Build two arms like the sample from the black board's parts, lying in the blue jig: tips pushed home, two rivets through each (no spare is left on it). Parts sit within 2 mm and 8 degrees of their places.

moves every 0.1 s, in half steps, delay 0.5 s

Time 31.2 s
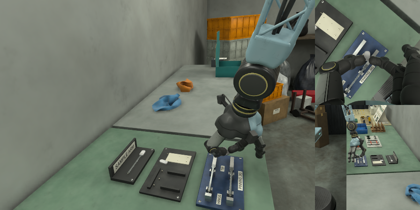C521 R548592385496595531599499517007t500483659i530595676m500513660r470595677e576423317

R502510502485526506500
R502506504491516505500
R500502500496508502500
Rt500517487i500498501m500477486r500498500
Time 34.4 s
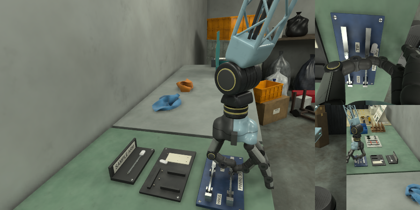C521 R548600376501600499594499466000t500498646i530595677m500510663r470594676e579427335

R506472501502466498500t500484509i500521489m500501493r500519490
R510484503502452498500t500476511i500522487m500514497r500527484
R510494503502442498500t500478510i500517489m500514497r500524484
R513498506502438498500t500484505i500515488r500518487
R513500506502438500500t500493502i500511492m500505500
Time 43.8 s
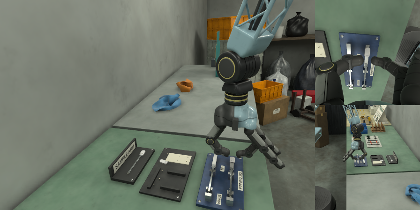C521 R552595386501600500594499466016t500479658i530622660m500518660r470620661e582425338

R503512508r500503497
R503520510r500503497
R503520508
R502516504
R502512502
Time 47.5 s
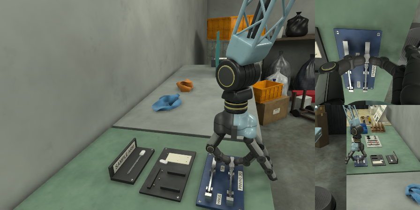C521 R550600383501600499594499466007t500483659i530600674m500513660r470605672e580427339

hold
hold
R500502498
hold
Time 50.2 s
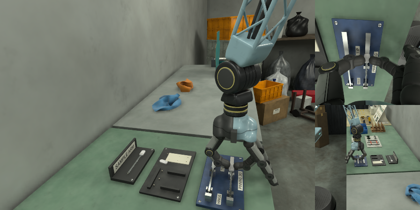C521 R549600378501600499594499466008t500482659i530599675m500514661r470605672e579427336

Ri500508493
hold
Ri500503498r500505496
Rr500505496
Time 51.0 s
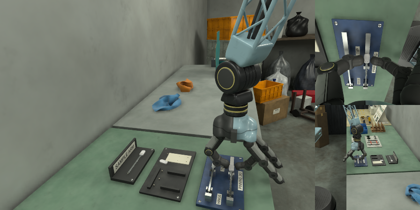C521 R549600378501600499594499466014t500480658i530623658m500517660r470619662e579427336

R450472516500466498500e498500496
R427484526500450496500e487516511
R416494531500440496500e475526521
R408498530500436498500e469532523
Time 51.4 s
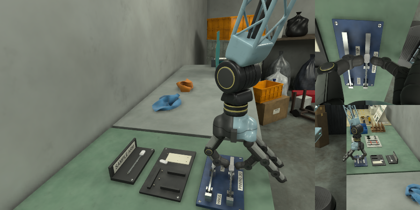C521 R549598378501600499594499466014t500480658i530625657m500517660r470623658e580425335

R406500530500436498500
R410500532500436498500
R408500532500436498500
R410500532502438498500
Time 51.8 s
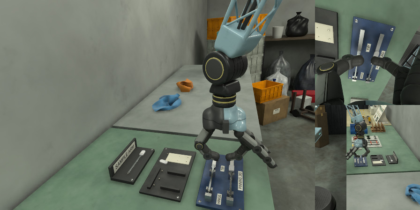C521 R538593382503600500600497492016t500479658i530625657m500518660r470625657e578428336

R412500528502440498500
R421504525502446500500
R435512523502454500500
R462522514502472500500
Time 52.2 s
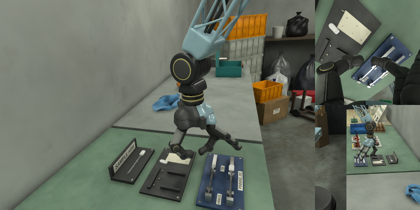C521 R519593388505600501593495537016t500479658i530625657m500518660r470625657e571435341

R485528504e490522515
R498520500502498502500e499510510
Re501502506
hold
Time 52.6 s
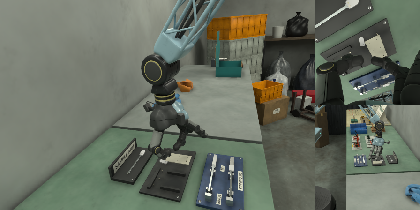C521 R502594394506600504570493571016t500479658i530625657m500518660r470625657e565444345

R500500500
R500504502
R493512505
R491520509500502500500
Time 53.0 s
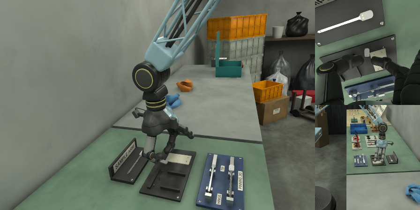C521 R499598396505600505563492577016t500479658i530625657m500518660r470625657e564447347

R491524507
R495520506
R496514502
R498512502
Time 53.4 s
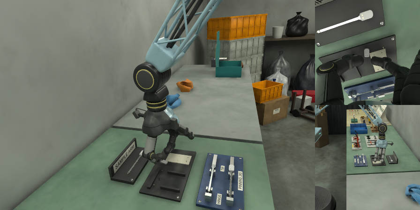C521 R498598396505600505563493577016t500479658i530625657m500518660r470625657e563447347

hold
hold
hold
Rt500504500m500497500
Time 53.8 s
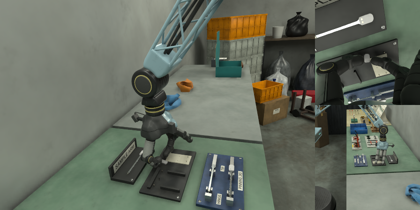C521 R497603397505600505564492577016t500479658i530625657m500518660r470625657e561451349

Rt500505500m500495500
Rt500505500
Rt500504500m500495500
Rt500499500m500499500
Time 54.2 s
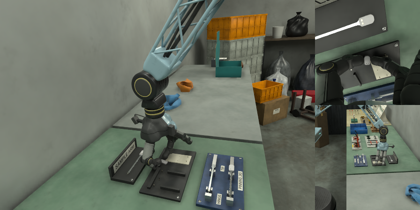C521 R497604397505600505564493577016t500479658i530625657m500518660r470625657e560452349

Rt500505496i500498501m500490494r500497503
Rt500511492i500495504m500480487r500493506
Rt500517489i500493506m500473481r500493506
R500492500i500492506r500492506
R500482500t500518488i500492506m500472481r500492506
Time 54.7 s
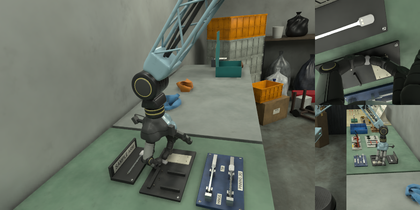C521 R497604397505600505564493577008t500483658i530625657m500514661r470625657e560452349

R504464498500504500500i500492506r500492506
R512448497500510500500i500492505r500492505
R529448495500522502500i500492505r500492505
R549468494498540502500t500519487i500492505r500492505
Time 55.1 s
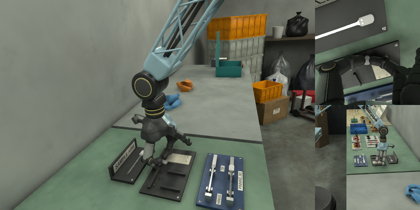C521 R497604397505600505564493577008t500483658i530619662m500514660r470618662e561451349

R565490491498554502500i500492505r500492505
R572500490498558502500i500492504r500492504
R572498488498558502500
R574500488498558502500
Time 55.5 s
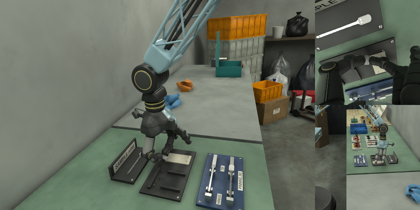C521 R498596397505600505567493574007t500483659i530609669m500513660r470608669e564445346

R572500490498560502500i500497501r500497501
R572500488500558502500
R572498490500558502500e525472489
R570500490500556502500
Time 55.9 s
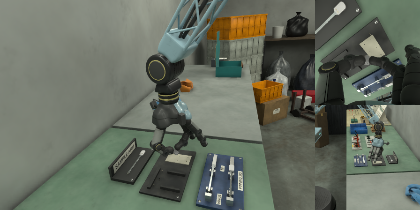C521 R511594395504600502589495544007t500483659i530599675m500513660r470599675e569438342

R563502491500552502500
R553510490500544502500
R537516494500530502500
R520526498500514500500
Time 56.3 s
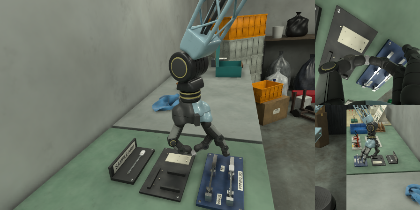C521 R526593392503600500600497504007t500483659i530595676m500513660r470595676e574432339

R506524501500504498500
hold
hold
hold
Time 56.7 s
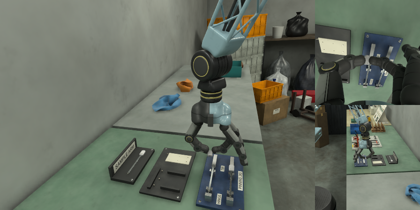C521 R538595390500600500595499469007t500483659i530595676m500513660r470595676e577429339

R500502498
R498506496
R498510496
R498510496
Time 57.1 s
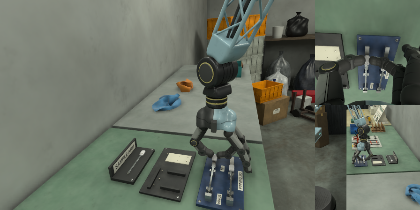C521 R539598390501600500594499466007t500483659i530595676m500513660r470595676e575431339

R499506494m500473482
R497502492
R497500490
R497500490
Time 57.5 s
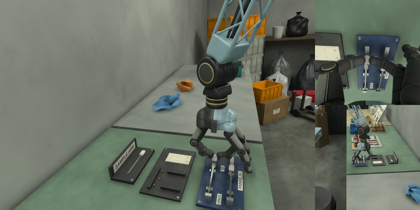C521 R539599390501600500594499466007t500483659i530595676m500513660r470595676e574432339

R497500492
hold
hold
hold
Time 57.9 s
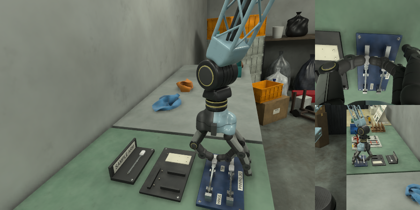C521 R539600389501600500594499466007t500483659i530595676m500513660r470595676e574432339

R499500494
R497500490
R496500485
R495500487
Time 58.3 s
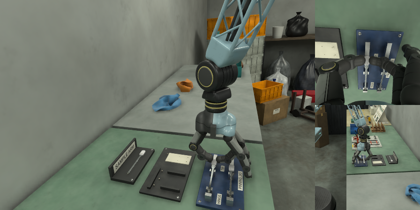C521 R538600387501600500594499466007t500483659i530595676m500513660r470595676e574432338

R495500487
R497500488
R497500488
R497500490
hold
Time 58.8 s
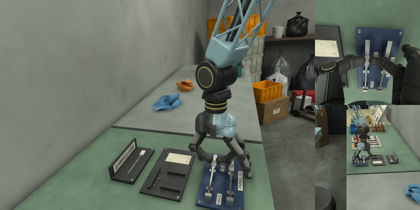C521 R538600385501600500594499466007t500483659i530595676m500513660r470595676e573432337

hold
R498500496
R500500500t500515490m500479487
Rt500505497m500492496
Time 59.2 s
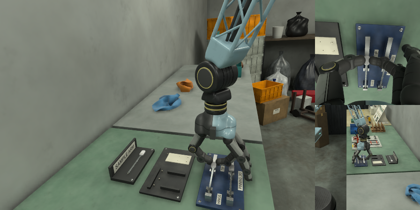C521 R537600384501600500594499466007t500483659i530595676m500513660r470595676e573431336

Rt500499500m500500501
Rm500501500
Rt500499500
Rt500498500m500502500
Rt500497500i500511494m500504500r500511494
Ri500517491r500517491
Rt500499499i500517490r500517490
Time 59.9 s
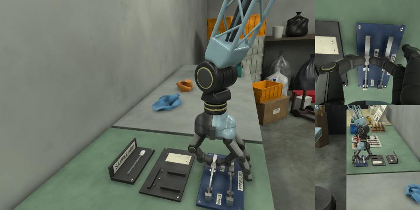C521 R537600384501600500594499466008t500483659i530595676m500513661r470595676e573432336

Ri500515490r500515490
Ri500513490r500513490
Ri500510492r500510492
Ri500506495r500507495
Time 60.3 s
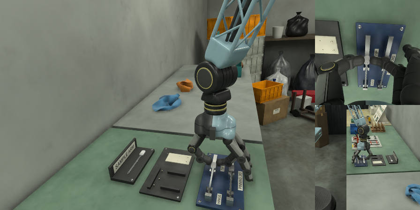C521 R537600384501600500594499466013t500480659i530604671m500517660r470604672e573432336

Ri500503497
hold
R500496500i500501499
R500484500
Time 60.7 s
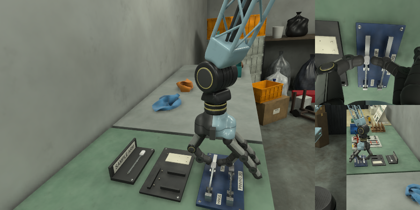C521 R537600384501600500594499466014t500480658i530621660m500518660r470621660e573432336

R498472502500498500500t500502500m500498499
R489468509500484500500
R478472518500466500500t500504498i500498502m500493496r500498502
R471484527500452500500t500501500i500501500m500499500r500500499e513502528
R464494534500444500500
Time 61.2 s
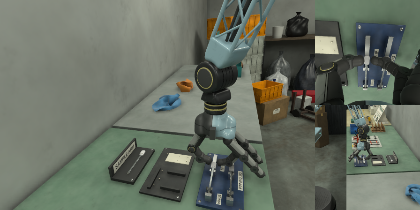C521 R537599384501600500594499466014t500480658i530624657m500518660r470624657e573431335

R462500536500440500500t500506497i500497503m500491496r500499501
R460500536500438500500t500500501i500499500m500500501r500503497
R462498534500438502500t500501500i500499500m500498500
R464500534500440502500t500507497i500496503m500491496r500500499
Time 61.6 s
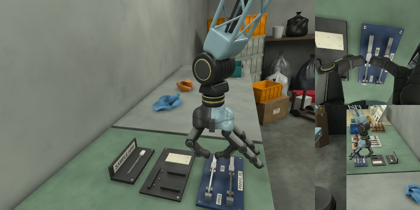C521 R534594386501600500598499481008t500483657i530624657m500514658r470624658e576429336

R466506530500448502500t500500501i500502499m500502502r500505496
R471510525500458500500m500504502r500505496
R482520514500474500500r500505496
R493526507r500503497
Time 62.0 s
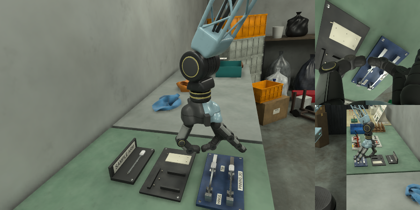C521 R526593393502600500597498524003t500485657i530623659m500511658r470621660e576433344

R498520500500498502500
Rr500502498
R500500500r500504496
hold
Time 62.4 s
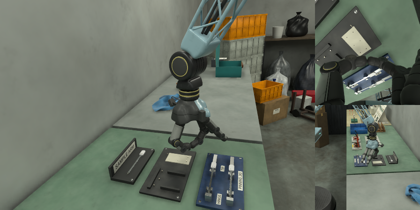C521 R520595399501600500583499556003t500486657i530625657m500512659r470623659e575437351

R500502500
R500510500
R500520502
R500524502
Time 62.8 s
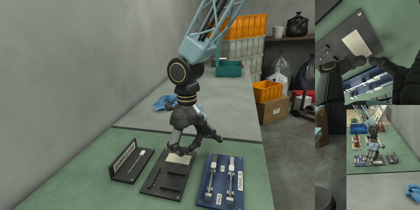C521 R519598399501600500582500558005t500485658i530625657m500513660r470622660e574439352

R500520502
R500514500
R500510500
R500506500
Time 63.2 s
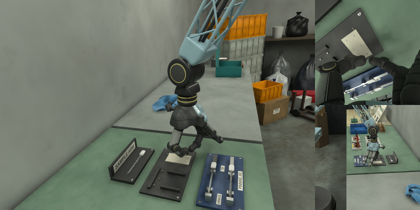C521 R519600400501600500582500558005t500485658i530625657m500513660r470622659e574440353

hold
hold
hold
hold
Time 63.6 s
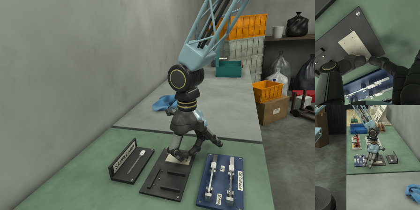C521 R519603400501600500582500557005t500485658i530625657m500513660r470622659e572442354

hold
R500498500500500498500
hold
R498500500
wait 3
Rt500503500m500497500r500503498
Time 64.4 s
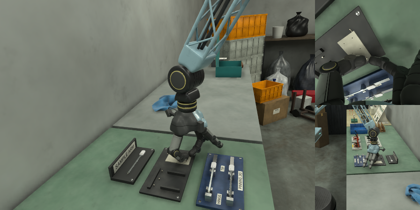C521 R519604400501600500582499557005t500485658i530625657m500513660r470622659e572442353

Rt500505500m500495500
hold
Rt500504500m500496500
R500498500t500501499m500498499r500500501
R500498500500500502500t500502498i500497503m500495497r500495504
R500498500i500495504r500493506
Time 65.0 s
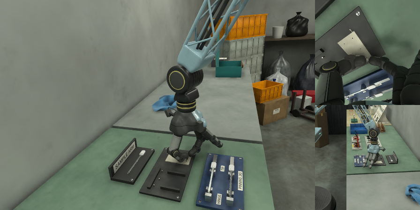C521 R519604400501600500582499557003t500486658i530625657m500512660r470623658e571442353

R502498500t500503498i500494505m500495497
R500496500i500494505m500494497r500499501
R500494500t500504498i500492506r500499500
R500492500i500492506m500493496r500499500
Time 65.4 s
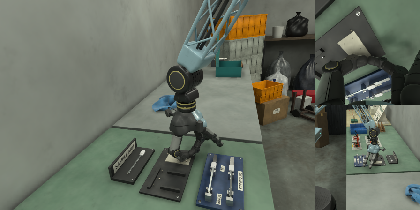C521 R519603400501600500582499557000t500489658i530625657m500509660r470625657e572442353

R502490500t500505498i500493505m500492496r500498502
R500488500i500493504r500492505e508492501
R500486500t500505497i500494504m500491495e508492501
R500488500t500506497i500493504m500490495r500492505e506494499
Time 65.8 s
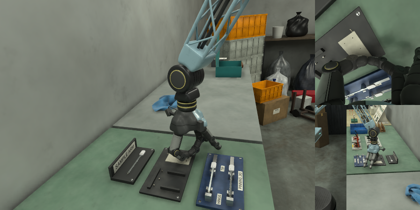C521 R519603400500600500582500557000t500489657i530618663m500508659r470615665e572442353

Ri500493504r500492504e502498498
Rr500493504
Ri500495502r500494503
Ri500496502r500494503
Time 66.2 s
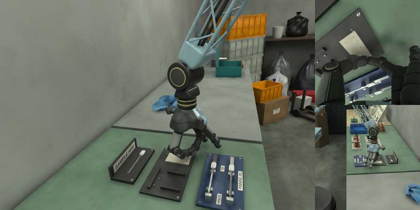C521 R519601400500600500582500557000t500490657i530608670m500508659r470610669e574440353

R500492500t500508495i500496502m500487492r500496502
R500480500i500496502r500497501
R513470491500494500500
R533470476500482500500r500499500
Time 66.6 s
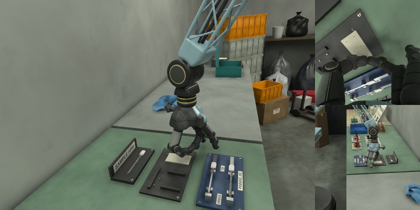C521 R519600400500600500582500557000t500490657i530601674m500508660r470600674e574440353

R555478458500470500500
R573488446500460500500
R582496437500454498500
R584498435500454498500e551460492
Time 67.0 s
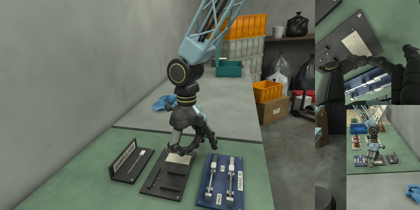C521 R519597400500600500582500558000t500490657i530596676m500508660r470595676e576437352

R577500440500458498500e549466496
R568502449498462500500e541474497
R549510461498472500500e523486497
R529516477498484500500
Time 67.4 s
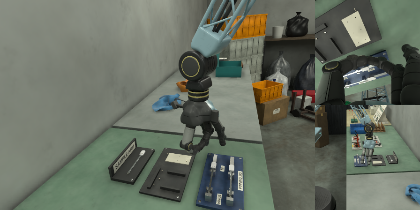C521 R531593391500600500566500575000t500490657i530595676m500508660r470595676e585429348

R513518491498494498500
R504510498
hold
R500498500500500500500
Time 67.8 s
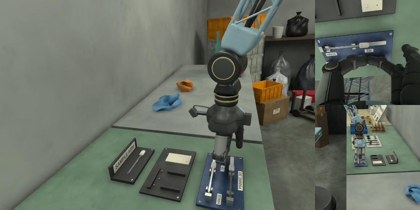C521 R546594379500600501542499591000t500490657i530595676m500508660r470595676e593423347

hold
R498502498
R499506494
R499508492
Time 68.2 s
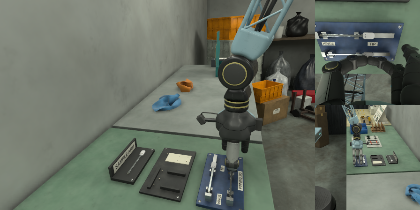C521 R549596377501600500538500593000t500490657i530595676m500508660r470595676e592424348

R500506496
R500504498
R500504500
R500504500
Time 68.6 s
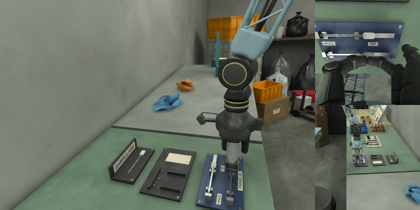C521 R549597377501600500538500593000t500490657i530595676m500508660r470595676e592424348

hold
R500502500
R500504500
hold
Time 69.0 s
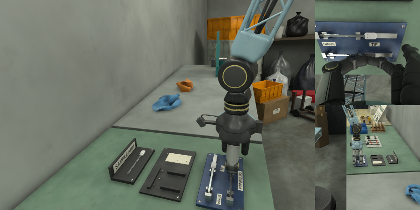C521 R548598376501600500538500593000t500490657i530595676m500508660r470595676e591425348

hold
hold
R500500500
R500502500
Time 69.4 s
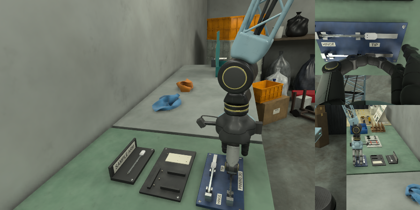C521 R548598376501600500538500593000t500490657i530595676m500508660r470595676e590425348

hold
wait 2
Rt500504498i500514492m500494497r500514493
Rt500499500i500517491m500501500r500517491
Rt500496500i500517490m500504500r500517490
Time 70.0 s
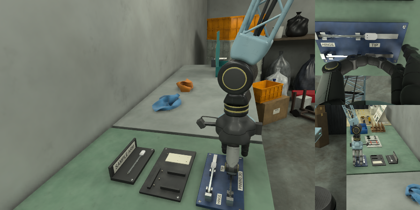C521 R548599376501600500538500593000t500490657i530595676m500508660r470595676e590425349

Rt500496500i500516489m500505500r500516489
Ri500512491r500513490
Rt500498500i500509492r500509492
R500500502i500505496
R502498504i500504497r500503497
